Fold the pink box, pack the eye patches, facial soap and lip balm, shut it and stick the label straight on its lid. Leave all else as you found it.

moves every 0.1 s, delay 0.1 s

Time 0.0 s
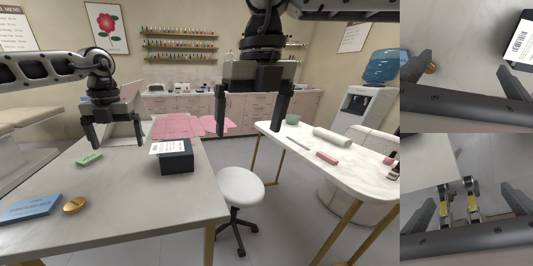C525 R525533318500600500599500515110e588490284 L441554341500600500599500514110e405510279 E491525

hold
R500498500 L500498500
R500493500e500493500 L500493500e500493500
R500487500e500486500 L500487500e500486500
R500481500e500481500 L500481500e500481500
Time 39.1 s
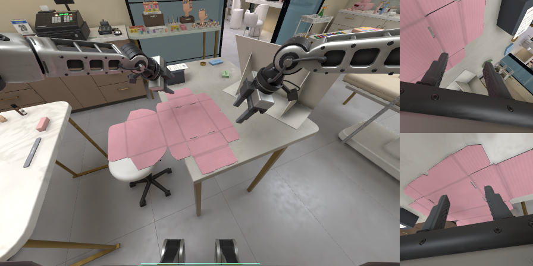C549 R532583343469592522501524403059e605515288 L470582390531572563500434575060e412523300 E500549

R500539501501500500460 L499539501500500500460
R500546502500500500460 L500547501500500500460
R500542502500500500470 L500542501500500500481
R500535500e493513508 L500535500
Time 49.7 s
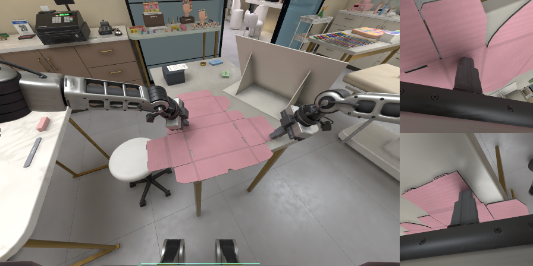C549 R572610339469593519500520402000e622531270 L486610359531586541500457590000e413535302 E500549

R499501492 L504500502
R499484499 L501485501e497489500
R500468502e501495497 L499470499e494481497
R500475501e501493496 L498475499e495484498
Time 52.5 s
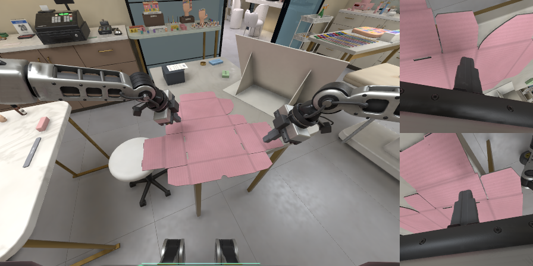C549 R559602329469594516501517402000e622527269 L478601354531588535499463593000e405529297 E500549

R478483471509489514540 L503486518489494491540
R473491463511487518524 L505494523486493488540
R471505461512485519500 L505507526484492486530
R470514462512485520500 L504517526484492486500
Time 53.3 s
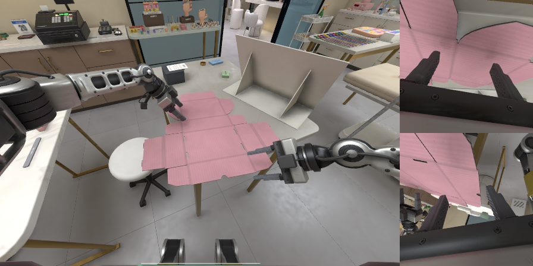C549 R541603304428566521517547413064e629536249 L481604370553584512477500597085e417542302 E500549

hold
R500500500
R500501501
R500507504 L500506500
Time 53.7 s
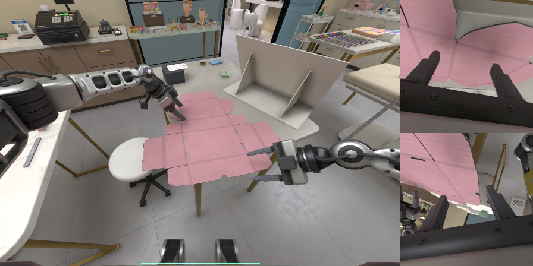C549 R540603304427565521518547414064e629536249 L481604371553584513477500597085e417542302 E500549

R499513506 L500513500
R499515508 L500515501
R499515508 L500513500
R498514508 L500511500
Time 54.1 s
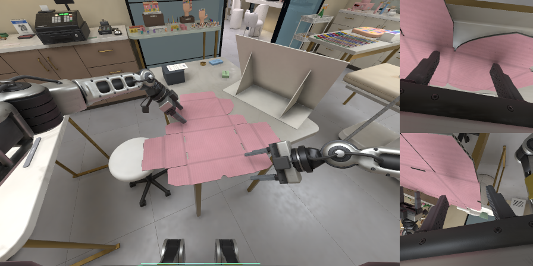C549 R540608306427565520518547414064e628537253 L481609371553584513477500597085e418545302 E500549

R498513507 L500510500
R499506507
R500498506
R500494505
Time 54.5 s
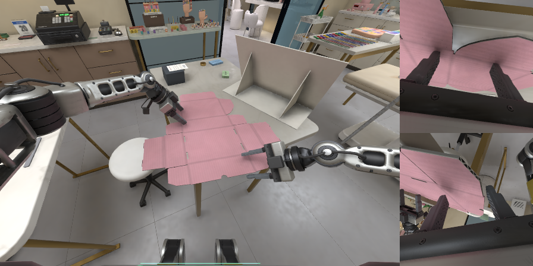C549 R539612310427565521518547414064e626539258 L481610371554583513477500597085e418546303 E500549

R499492505e500494502
R499485505
R498476506499500499500
R498469508497501498500 L500510499
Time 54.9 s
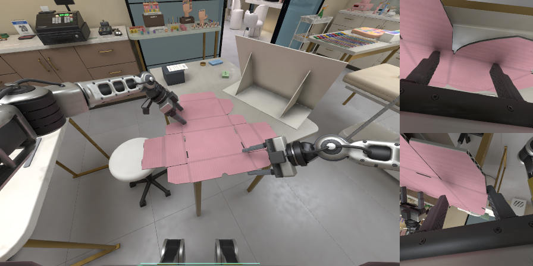C549 R539607311427566520518546413065e626537258 L481610371554583513476500597085e418546303 E500549

R497465512496502498500
R495463517496502497500
R494461521496502495500
R494462525496503494500
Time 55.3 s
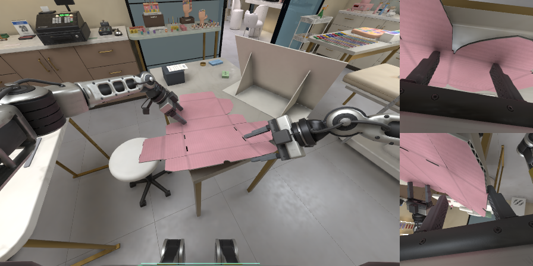C549 R538591315431571517519540410065e626532259 L481610372554583514476500597085e418546303 E500549

R494464528495503493500e488477525
R494468531495503492500
R494471535495503491500
R494474537494503491500
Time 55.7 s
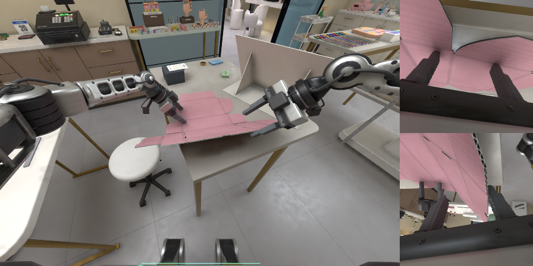C549 R536576327441579513520530407064e621523269 L481609371554583514476500597085e418546303 E500549

R493476538494502492500
R492481539494502492500
R492487541493502492500
R492491542491501493500
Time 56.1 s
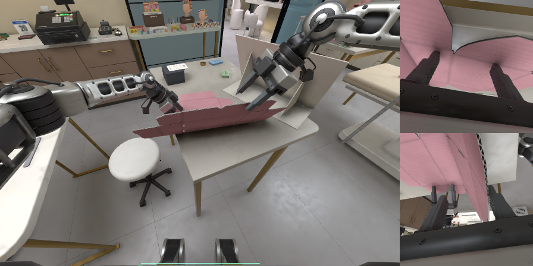C549 R533566343452587507520518404064e609514284 L481610371554583514476500597085e418546303 E500549

R493495541489501494500e452495535
R494498534489501495500
R495501527490501496500
R496502524490501497500
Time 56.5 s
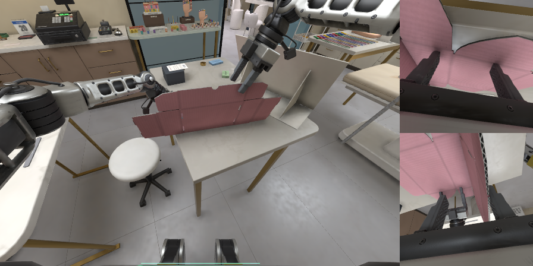C549 R530564358460591492521500402064e589512298 L481610371554583514476500597085e418546303 E500549

R497502520491500498500
R498501512
R500501505
hold
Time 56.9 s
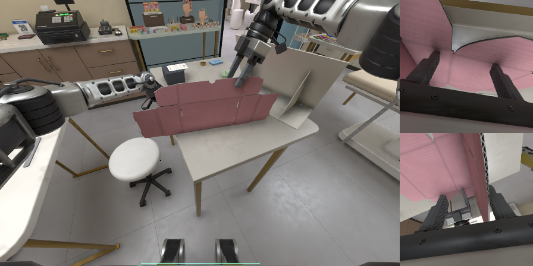C549 R528564364462591482521490403064e572517306 L481610371554583514476500597085e418546303 E500549

hold
hold
hold
R501501503
R501502503
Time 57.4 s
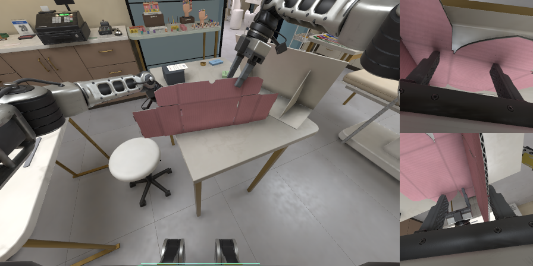C549 R528564364462591483520490403064e573517306 L481610371554583514476500597085e418546303 E500549

hold
hold
R500501502499500500460
R500501502499500500460
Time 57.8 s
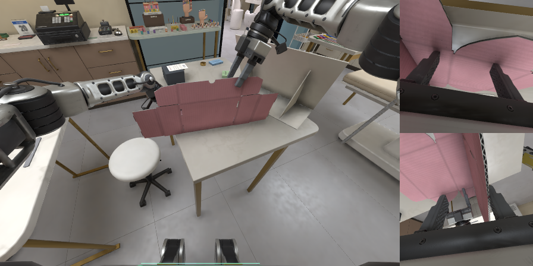C549 R529564364462591483520490403064e572517306 L481610371554583514476500597085e418546303 E500549

R499501501500500500460
R499501501500500500476
R500501502
hold
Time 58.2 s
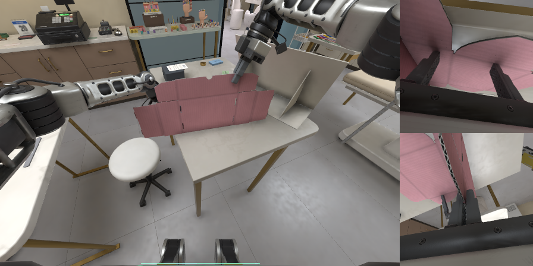C549 R529564364462591482521489403003e572517306 L481610371554583514476500597085e418546303 E500549

hold
R500501502 L498497499499500502500
L494479498499499503500
R500501501501501500500 L484462497499499505500
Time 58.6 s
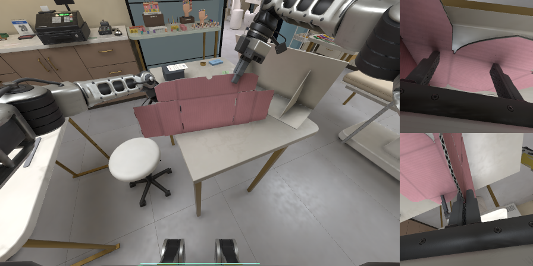C549 R529564364462591482521489403003e571517306 L480609371553584513476500597085e418545302 E500549

L472458494498500509500
L465460493498500511500
L464461492497500512500
L463461492497500512500e490469494
